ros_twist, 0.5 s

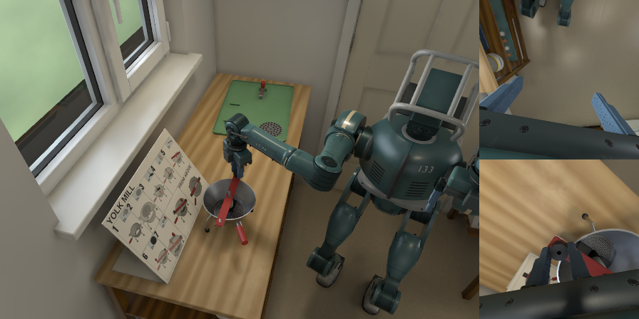R 347 -475 149, -1 0 -100, 38 92 0, 28. L 386 157 401, 0 0 -100, 0 100 0, 110. Base. Camera 1069 30 1054, -60 -41 -69, -57 82 0

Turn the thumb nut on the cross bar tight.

right_twist: {linear: {x: 0.002, y: 0.001, z: -0.001}, angular: {x: -0.01, y: 0.00, z: -0.39}}
right_gripper: {position: 0.043}
left_twist: {linear: {x: 0.000, y: 0.000, z: 0.000}, angular: {x: 0.00, y: 0.00, z: 0.00}}
left_gripper: {position: 0.110}
cmd_vel: {linear: {x: 0.000, y: 0.000}, angular: {z: 0.000}}
